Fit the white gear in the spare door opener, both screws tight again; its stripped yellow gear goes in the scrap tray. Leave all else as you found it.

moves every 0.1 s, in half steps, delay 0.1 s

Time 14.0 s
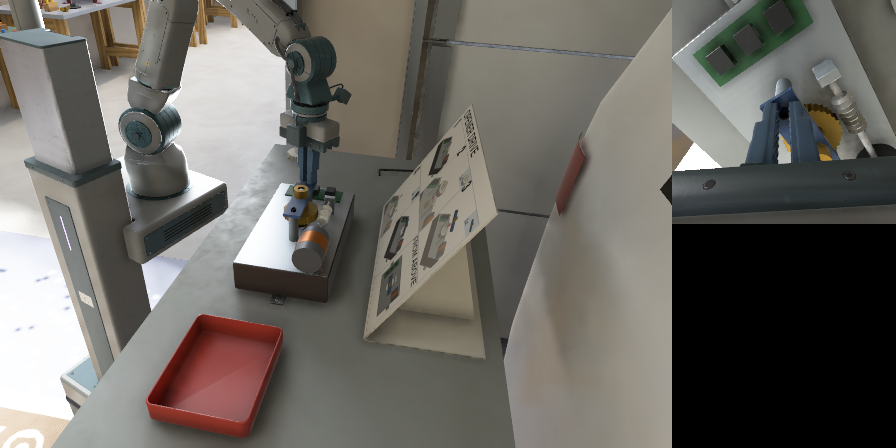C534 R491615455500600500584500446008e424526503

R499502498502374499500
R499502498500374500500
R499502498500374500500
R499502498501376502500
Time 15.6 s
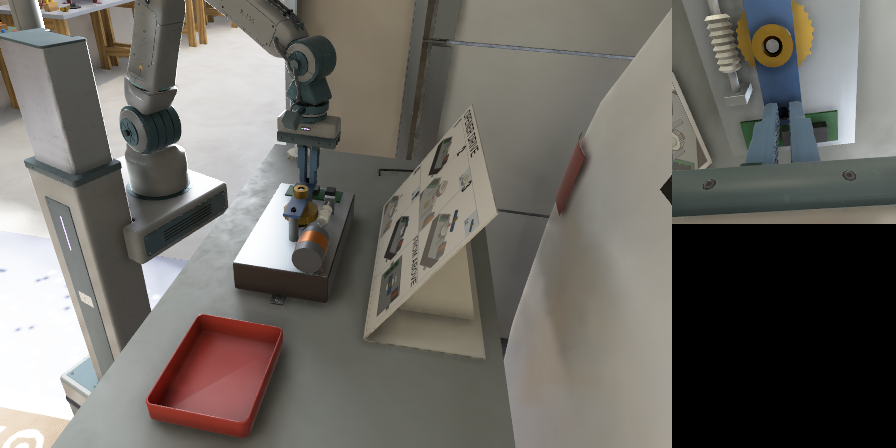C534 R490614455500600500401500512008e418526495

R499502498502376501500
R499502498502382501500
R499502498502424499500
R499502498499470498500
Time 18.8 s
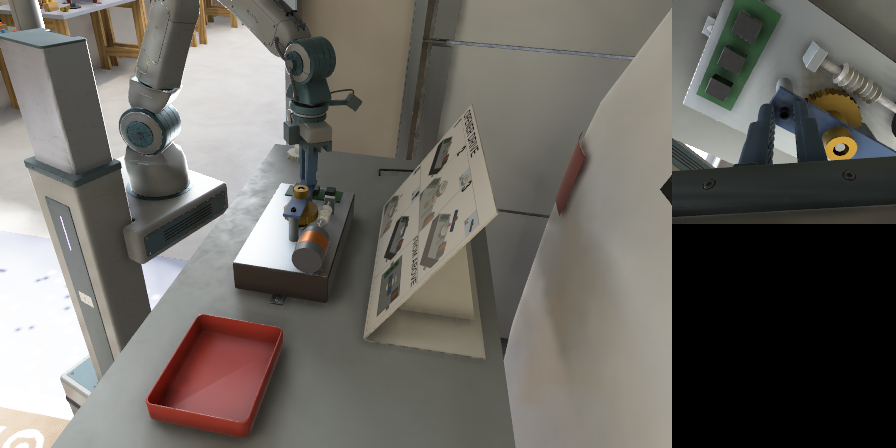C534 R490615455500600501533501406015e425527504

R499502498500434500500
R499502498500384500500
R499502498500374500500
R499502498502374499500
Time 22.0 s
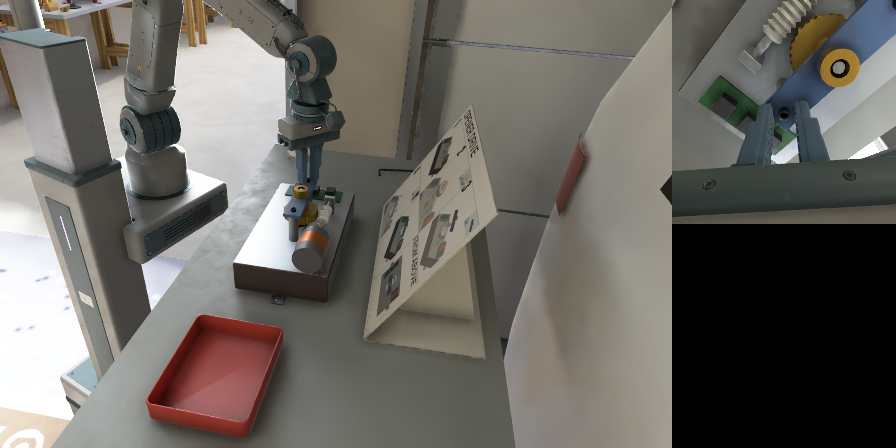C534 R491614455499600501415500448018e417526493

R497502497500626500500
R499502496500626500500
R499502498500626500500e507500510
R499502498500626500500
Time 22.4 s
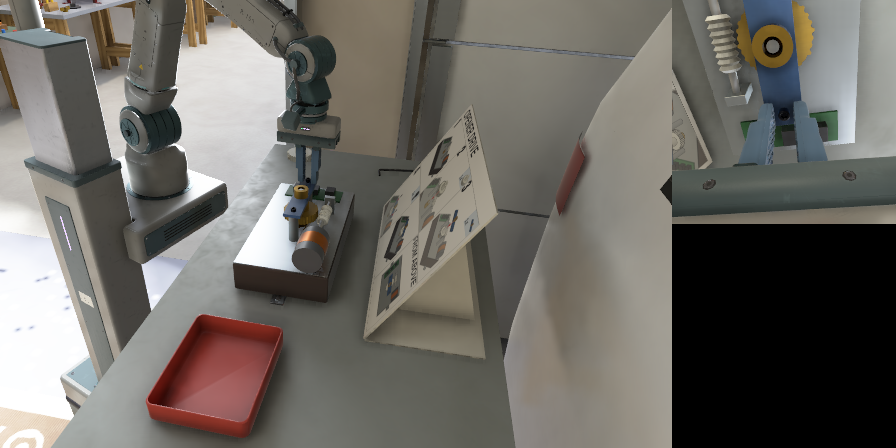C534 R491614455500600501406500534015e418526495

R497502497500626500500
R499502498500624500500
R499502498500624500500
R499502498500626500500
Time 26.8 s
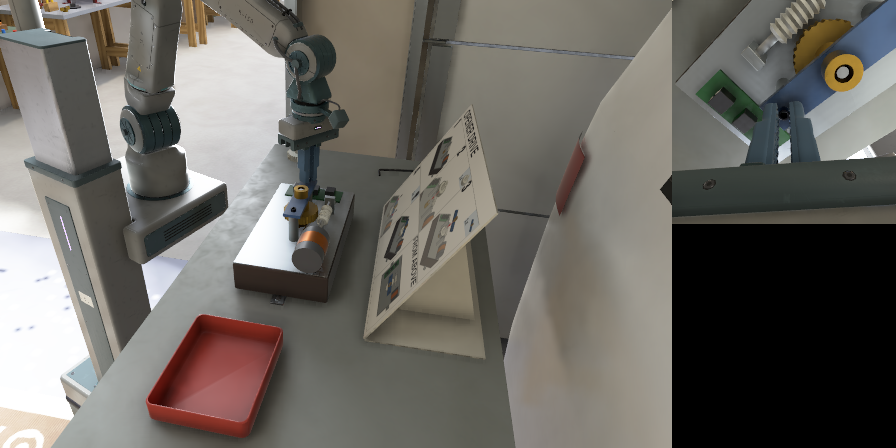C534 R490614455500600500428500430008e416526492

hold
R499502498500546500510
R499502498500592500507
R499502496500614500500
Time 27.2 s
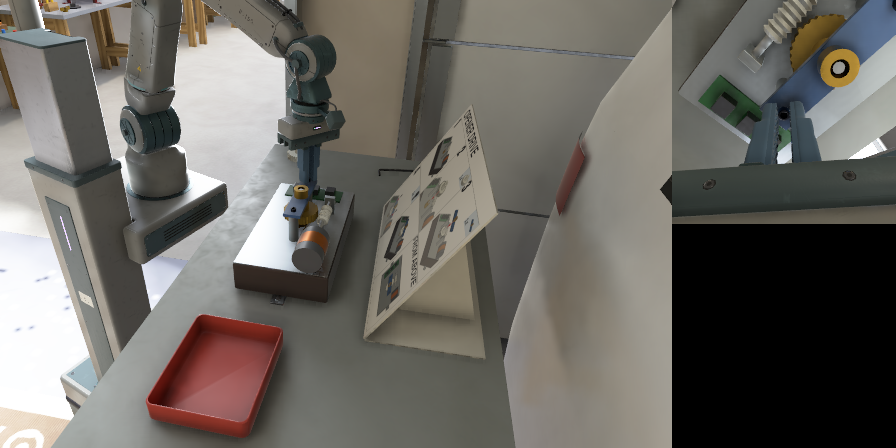C534 R491614455500600500416500446019e416526493

R497502497500616500500
R498502499500618500500
R499502498498618501500
R499502498498616501500
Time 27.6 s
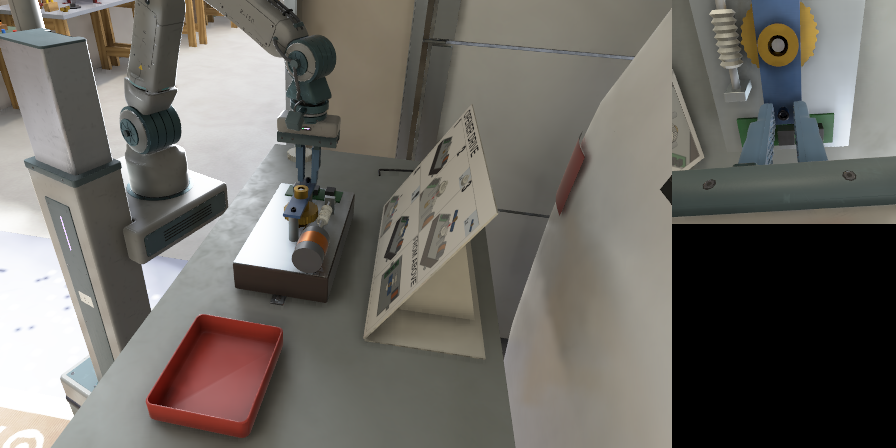C534 R490614455500600501403499526015e418526495

R499502498500616500500
R498502499499616498500
R499504496500616500500
R499504498500616500500e505498509
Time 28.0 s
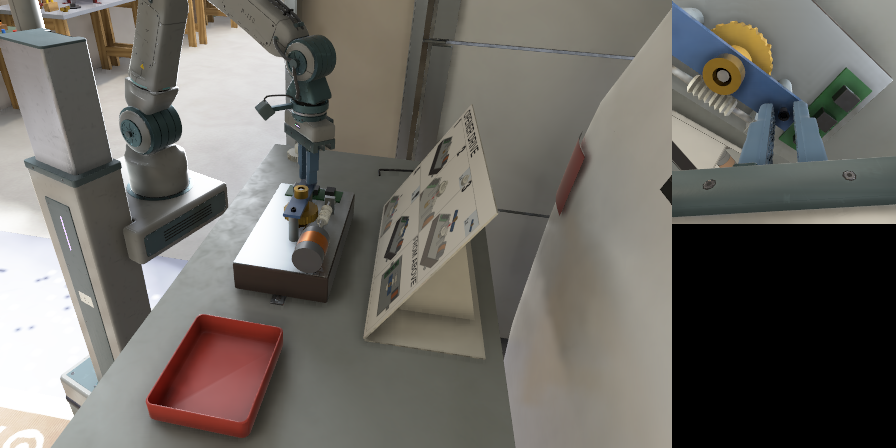C534 R490614455500600500454500589015e419526497

R499502498500616500500
R497502497500616500500
R499502498500616500500
R501502498500616500500
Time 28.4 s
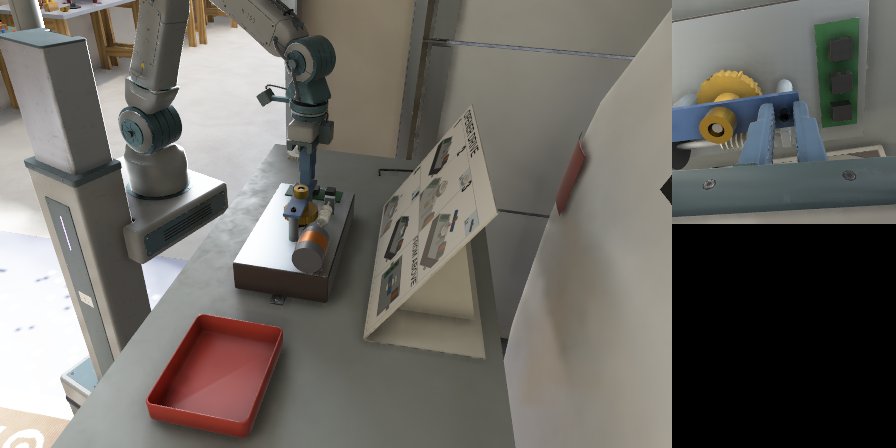C534 R490614455500600501534500594015e420526498

R499502498500616500500
R498502499500616500500
R499504498498616501500
R499502498500618500500
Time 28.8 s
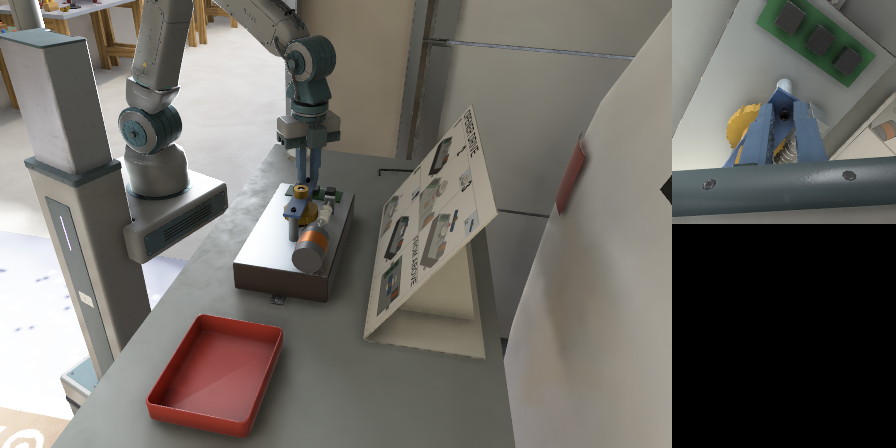C534 R490614455500600501593500538015e421526500

R499502498500618500500
R499502496500616500500
R499502498500616500500e504500513
R499502498500616500500
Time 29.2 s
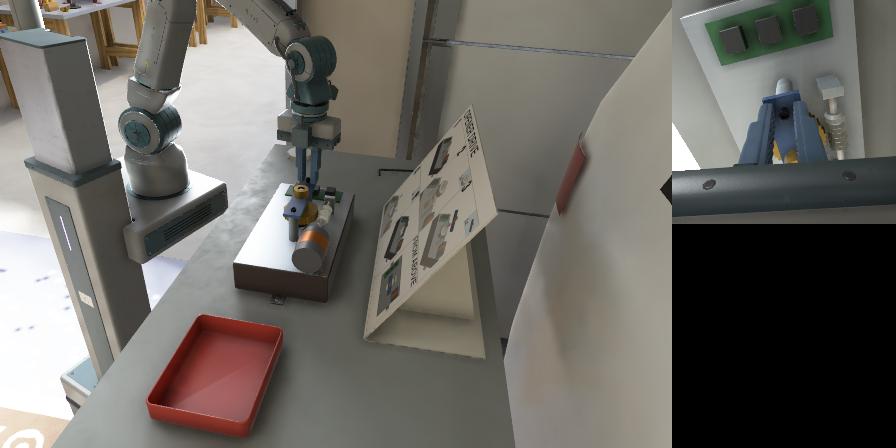C534 R491614455500600501590501457015e423526502

R497502497498600501484
R499502498500524500500
R499502498500440500500
R499502498502394499500
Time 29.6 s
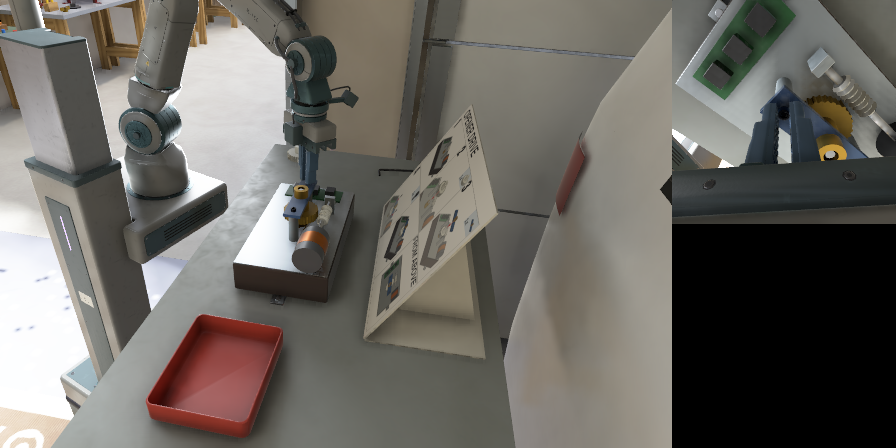C534 R490614455500600501565501424009e424526503

R499502498500384500500
R499502498502382499500
R499502498502382499500
R498502499500384500500
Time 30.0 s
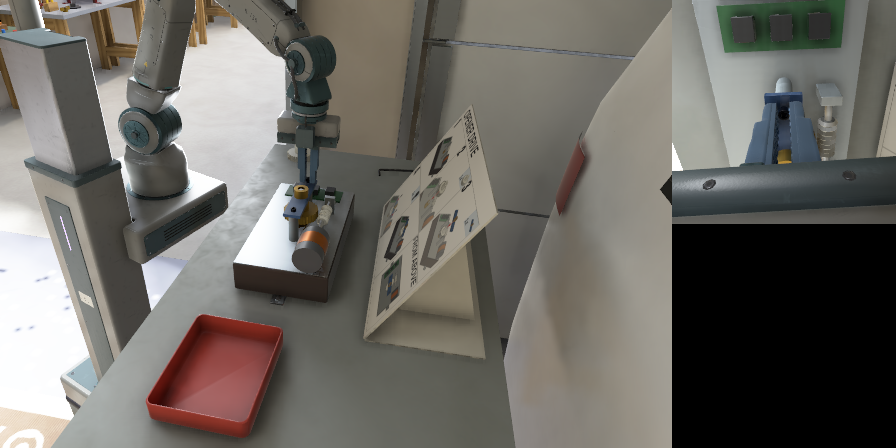C534 R491614455500600501600500497009e422526502

R498502499500384500500
R498502499501384502500
R498502499501384502500e495500491
R498502499501384502500
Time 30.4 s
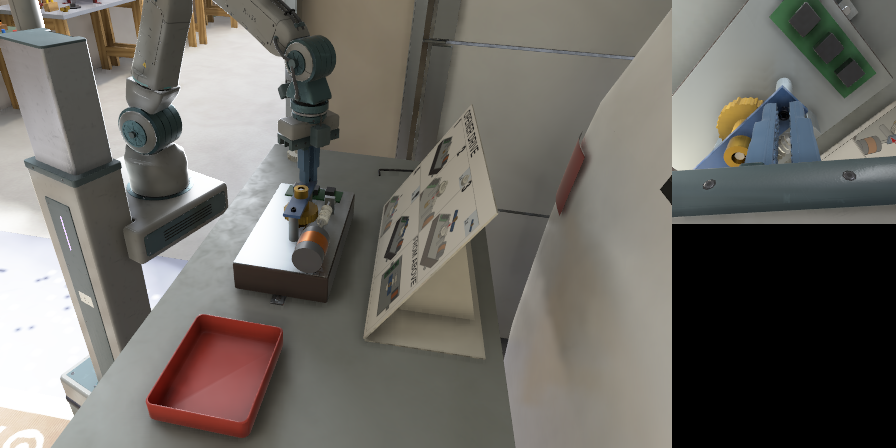C534 R491614455500600500570500571009e421526500

R498502499502382501500
R498502499502382501500
R498502499502384499500
R498502499500384500500
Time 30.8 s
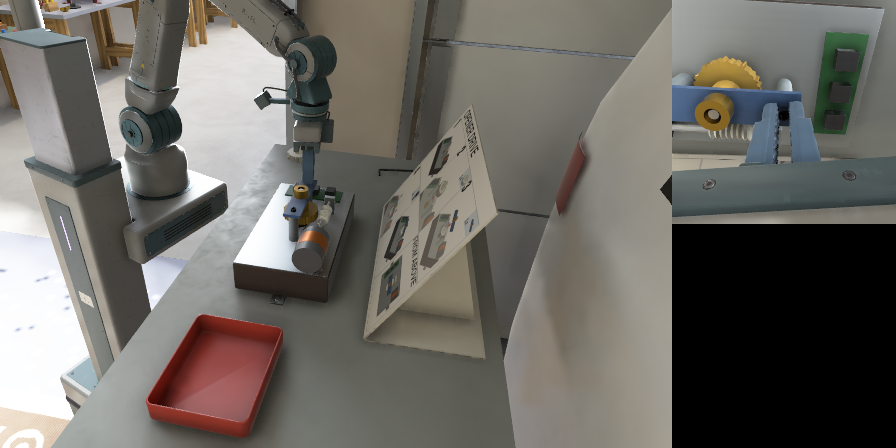C534 R491614455500600501494499600009e420526497

R498502499500384500500
R499502498501384502500
R499502498501384502500
R499502498502384499500
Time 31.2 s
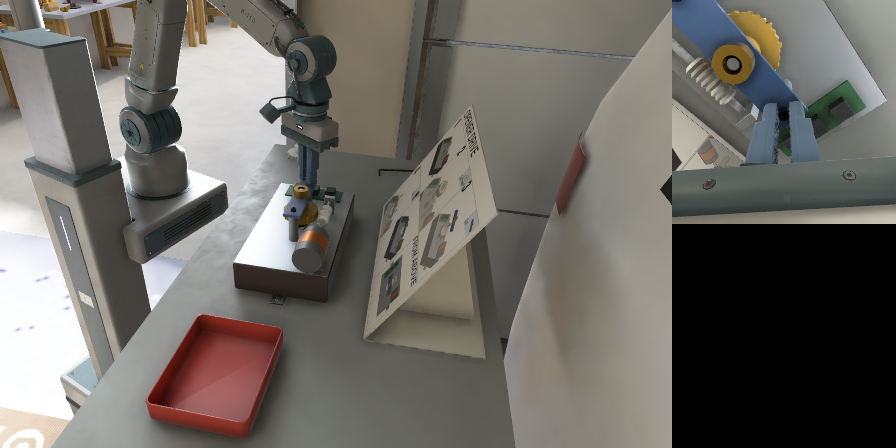C534 R490614455499600500422499563009e419526496

R498502499502384499500
R498500499502384499500
R498500499500384500500e493500492
R498498499500382500500
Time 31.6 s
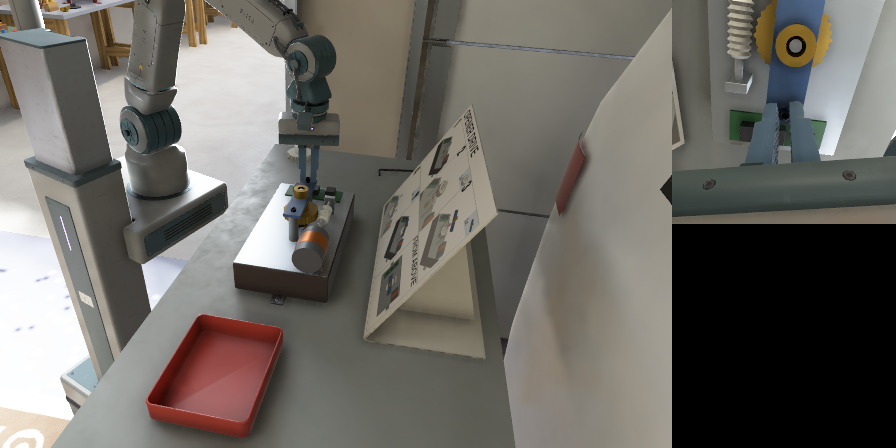C534 R491614455500600500401500485009e418526495

R499496496500390500500
R499498498501430502500
hold
R499504498502496499500
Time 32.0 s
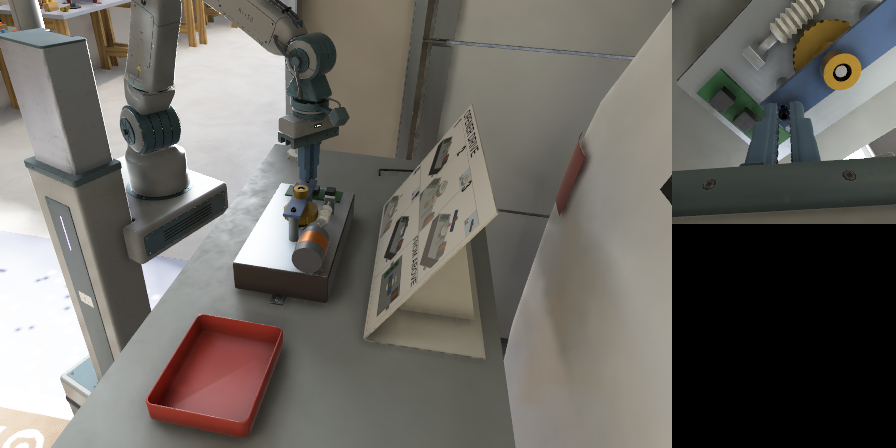C534 R490613455499600500428500430009e416526492

hold
hold
R498488499
R497476497500504500500
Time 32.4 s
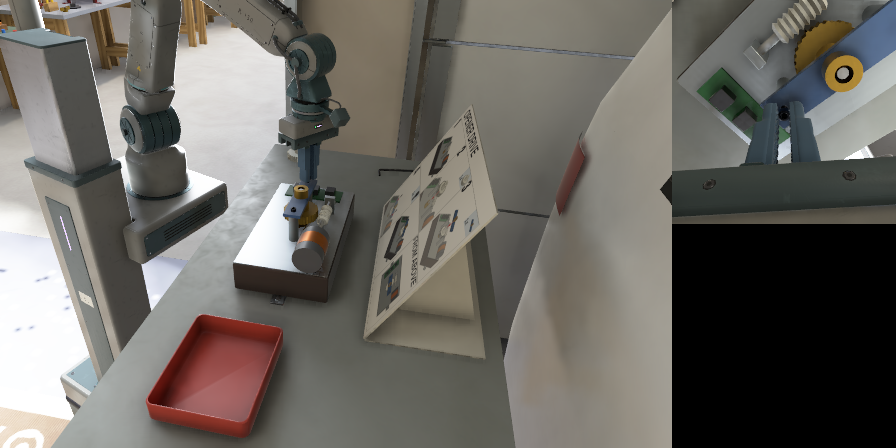C534 R491613455500600501429500430009e416526492

R494468487500522500500
R491468476500546500500
R485472463500572500500
R481476458500590500500
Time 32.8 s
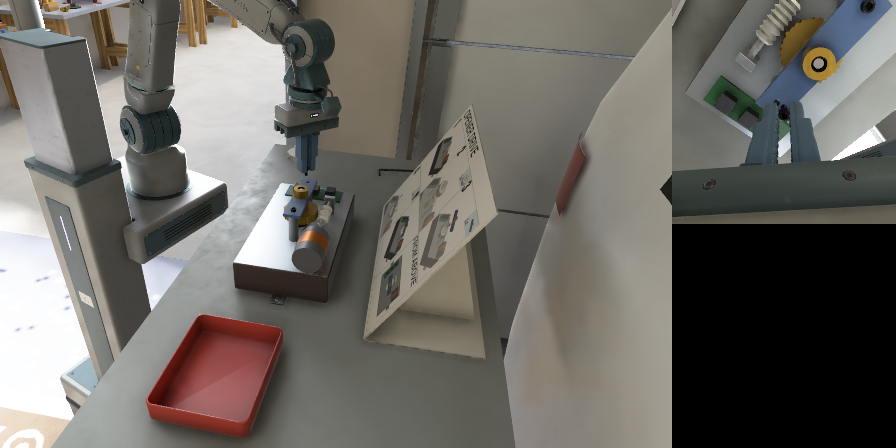C534 R489607452500600501415500447009e415525493

R479484452500600500500
R479490450498602501500
R478500448498602501500
R478504448500602500500
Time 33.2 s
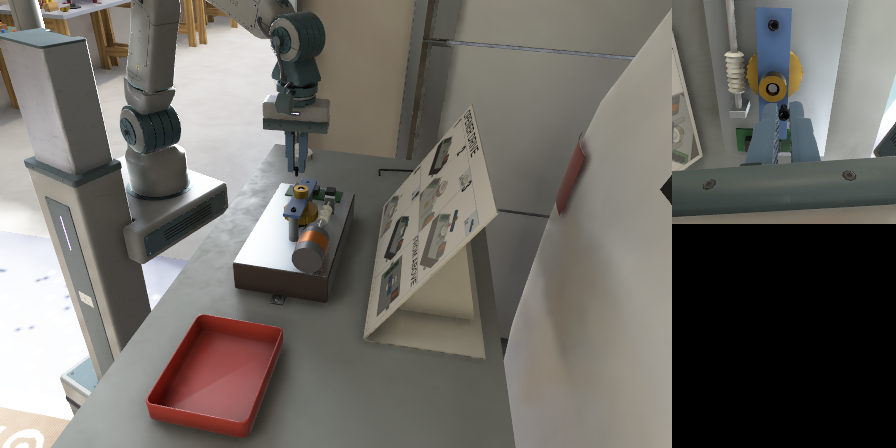C534 R485603443500600500401500516009e415526492

R478510446500602500500
R480512446500602500500
R480516447500602500500
R481520449500602500500e511508488
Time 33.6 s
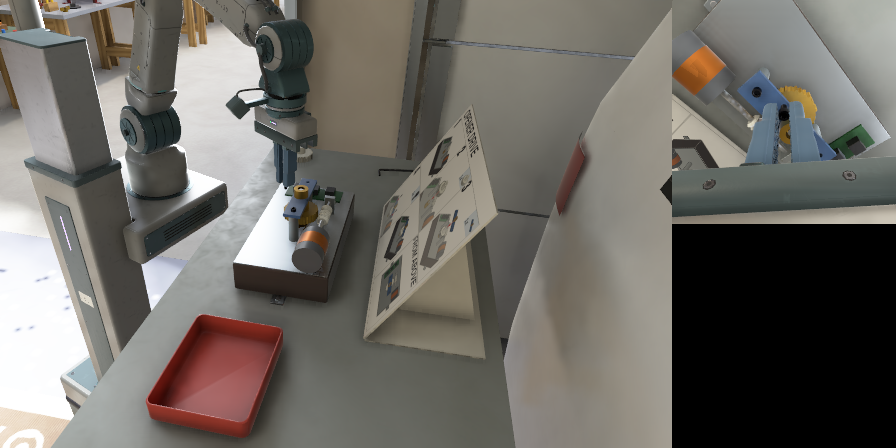C534 R481605432500600500437500578009e418527490

R483524451498602501500
R483526451498602501500
R486530454500602500500
R486532454500602500500
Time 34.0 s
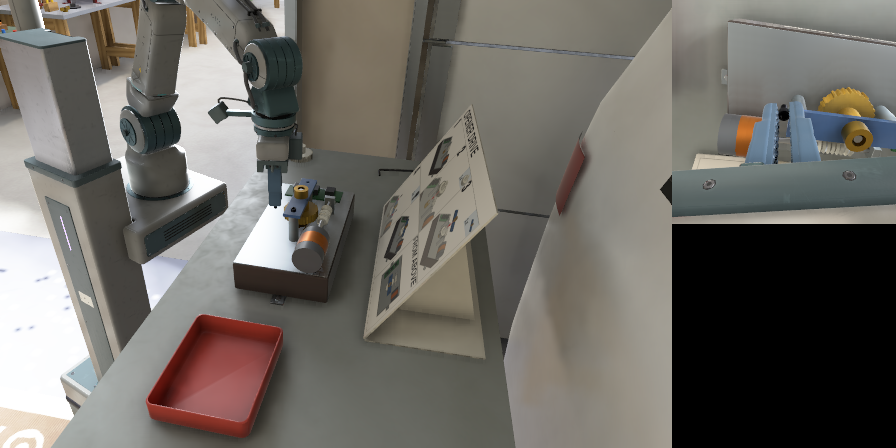C534 R478609422499600500505500600009e421530485

R486534454498602501500
R487538456498598501500
R489546464499582498500
R491554471499562498500
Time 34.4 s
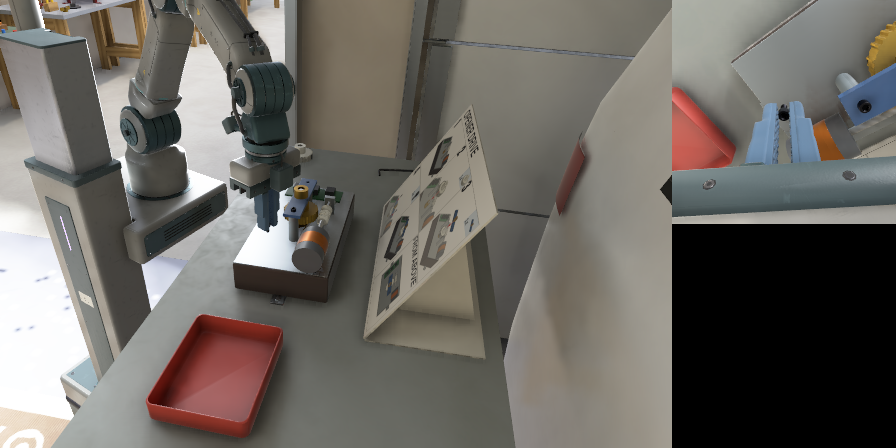C534 R475616413499600500569500572009e427533481

R493554485500534500500
R498546494
R499528498
R499512498
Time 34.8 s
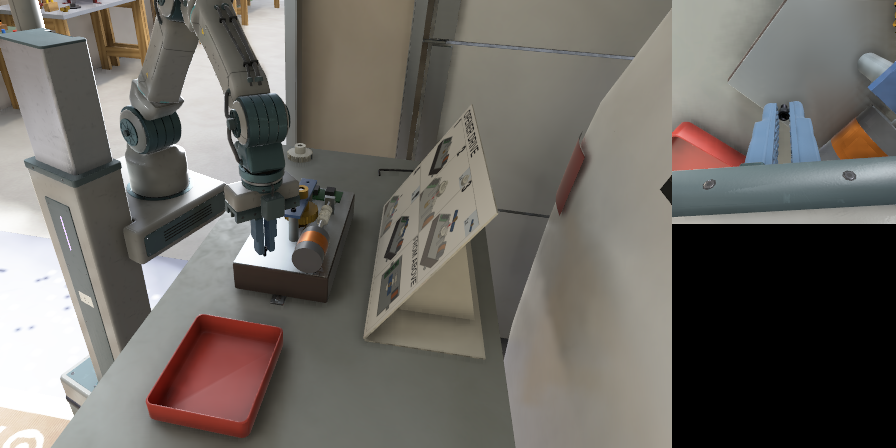C534 R475626411500600501583500556009e431537478

R499504498500500500500
hold
hold
R499504498
R499508498
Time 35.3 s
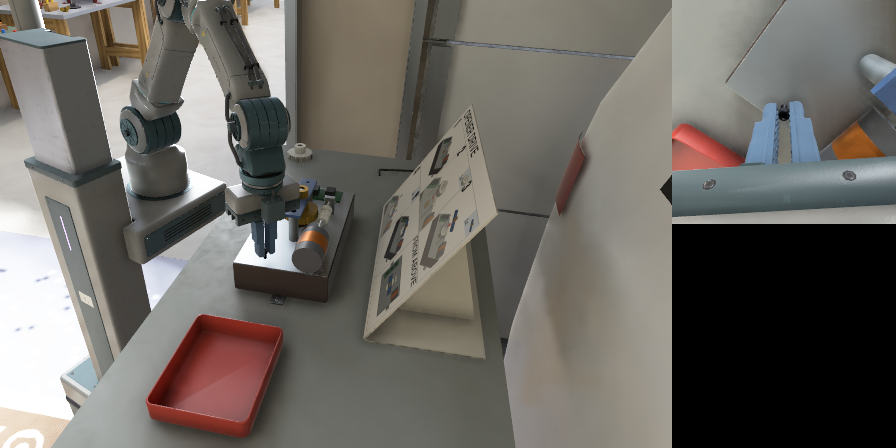C534 R475627411500600500583500556009e431537478

R499510498
R499510498
R499508498
R499502498
hold
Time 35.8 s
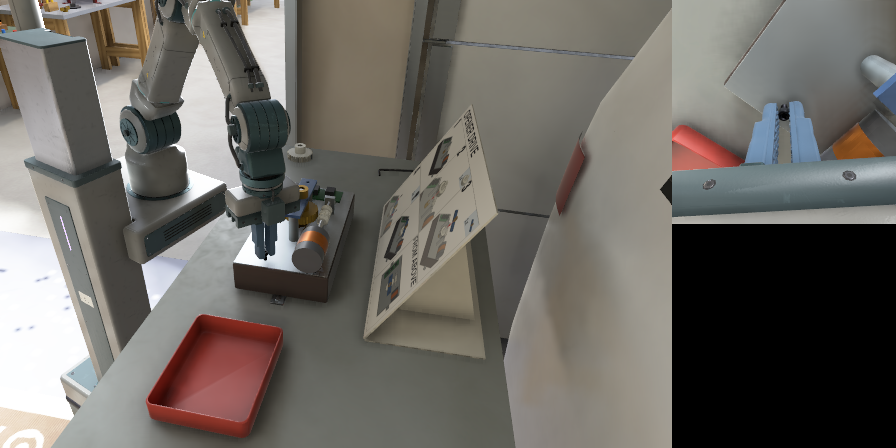C534 R475628411500600500583500556009e432537478

hold
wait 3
R499502498500500500510
R499502498500500500509
hold
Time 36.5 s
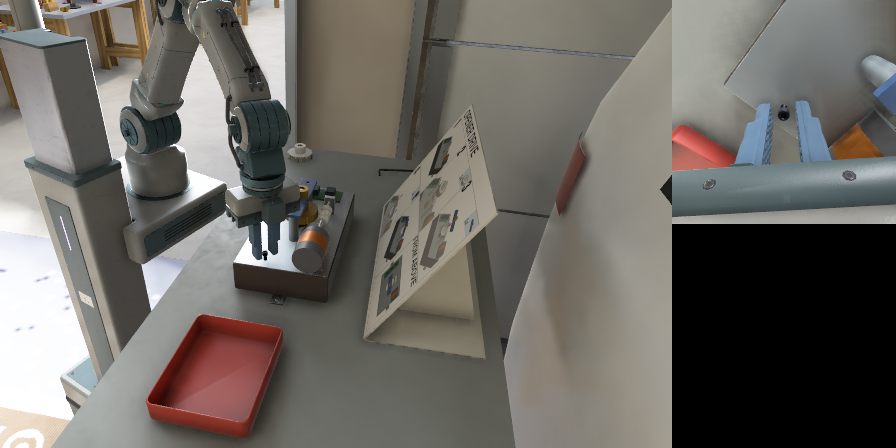C534 R475628411500600500583500556018e432537478

R498494499
R498482499
R499468498500508500500
R502460499500520500500
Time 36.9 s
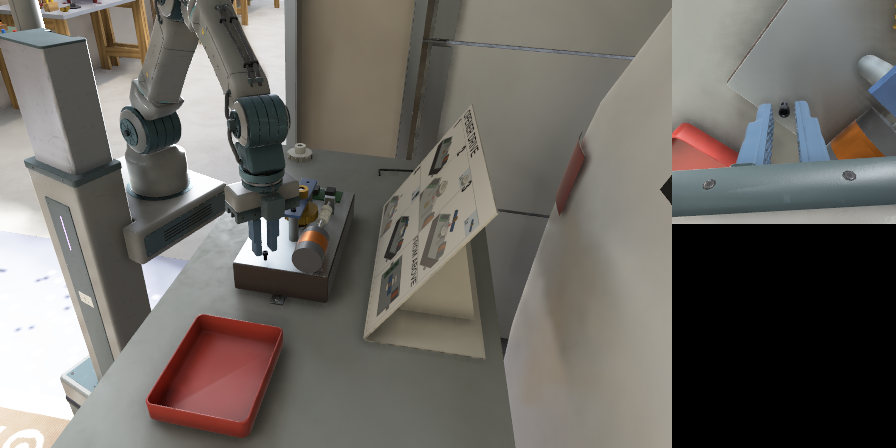C534 R475625411499600500583500556018e431537479

R508462506500548500500
R512470511500578500500
R513478515500596500500
R513480515499600498500
